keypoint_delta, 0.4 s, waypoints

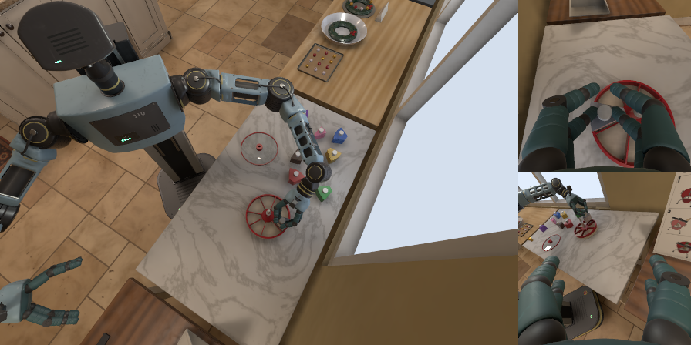R -453 647 -45, 83 53 19, 2 30 -95, 112, tips 19 -66 131, 19 66 131, -19 66 131, -19 -66 131. L 91 825 161, -50 64 -59, -76 0 65, 12, tips 19 14 131, 19 -14 131, -19 -16 131, -19 16 132. Base. Camera 946, 1 92 39, 100 -1 0

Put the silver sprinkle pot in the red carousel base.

R500500500499500500499500500 L499506501498500502505500496i500500499m500515495r500485494
